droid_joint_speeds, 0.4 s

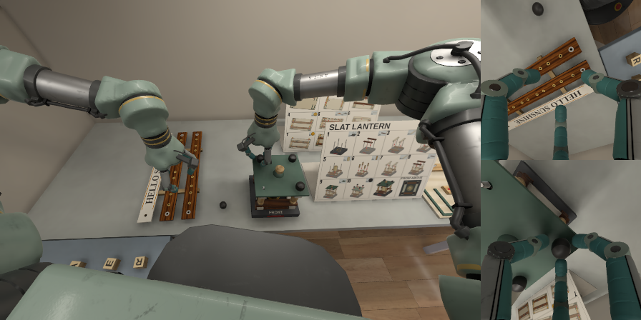R joints 104 10 -111 92 -101 85 -150, 490 -1 977, 0 -1 -100, 92 39 0, 36, tips 0 -26 146, 22 13 146, -22 13 146. L joints 119 51 -125 134 -108 83 -116, 362 237 998, -1 0 -100, -98 -19 1, 62, tips 0 39 147, 34 -19 147, -34 -19 146. Torso joints 399. Base. Head 8 50. Camera 102 13 1429, 63 9 -77, 14 -99 0

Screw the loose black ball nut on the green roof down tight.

[0.00, 0.00, 0.00, 0.00, 0.00, 0.00, 0.00, 0.81, 0.000, 0.016, 0.000, -0.013, -0.007, 0.000, 0.014, -0.008, 0.000, 0.00, 0.00, 0.00, 0.00, 0.00, 0.00, 0.00, 0.57, 0.000, 0.000, 0.000, 0.000, 0.000, 0.000, 0.000, 0.000, 0.000, 0.000, 0.000, 0.000, 0.000, 0.00, 0.00]
